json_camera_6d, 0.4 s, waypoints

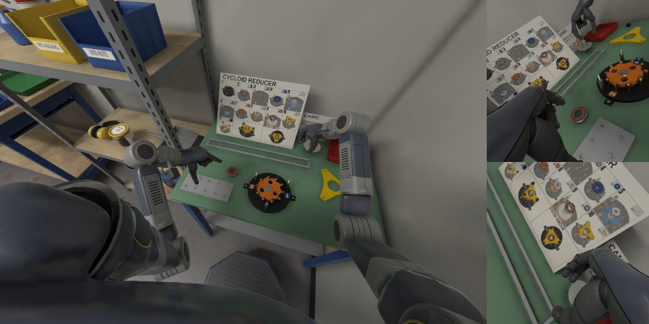R 270 -72 700, 0 59 80, -27 -77 57, 45, tips 15 17 125, 24 77 126, 6 77 126, -10 40 66, -22 39 59. L -132 33 613, 26 59 77, -70 66 -27, 72, tips 15 13 123, 15 -105 124, 6 -43 74, -10 -40 66, -21 -39 60. Base. Head 16 54. Camera 643, 0 -59 -81
{"right": {"position": [0.270, -0.072, 0.700], "rotation": [-0.963, 0.218, -0.159, -0.270, -0.774, 0.573], "gripper": 0.045, "thumb": [0.015, 0.017, 0.125], "index": [0.024, 0.077, 0.126], "middle": [0.006, 0.077, 0.126], "ring": [-0.010, 0.040, 0.066], "little": [-0.022, 0.039, 0.059]}, "left": {"position": [-0.132, 0.033, 0.613], "rotation": [0.667, 0.464, -0.584, -0.699, 0.662, -0.272], "gripper": 0.072, "thumb": [0.015, 0.013, 0.123], "index": [0.015, -0.105, 0.124], "middle": [0.006, -0.043, 0.074], "ring": [-0.010, -0.040, 0.066], "little": [-0.021, -0.039, 0.060]}, "base": [0.000, 0.000, 0.000], "head": [0.279, 0.941]}

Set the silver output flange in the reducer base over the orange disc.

{"right": {"position": [0.350, -0.116, 0.770], "rotation": [-0.998, -0.054, 0.036, 0.065, -0.806, 0.589], "gripper": 0.046, "thumb": [0.015, 0.016, 0.125], "index": [0.024, 0.077, 0.125], "middle": [0.006, 0.077, 0.125], "ring": [-0.010, 0.040, 0.066], "little": [-0.021, 0.039, 0.059]}, "left": {"position": [-0.132, 0.033, 0.613], "rotation": [0.666, 0.464, -0.584, -0.699, 0.661, -0.272], "gripper": 0.072, "thumb": [0.015, 0.013, 0.123], "index": [0.015, -0.106, 0.124], "middle": [0.006, -0.043, 0.074], "ring": [-0.010, -0.040, 0.066], "little": [-0.021, -0.039, 0.059]}, "base": [0.000, 0.000, 0.000], "head": [0.279, 0.941]}
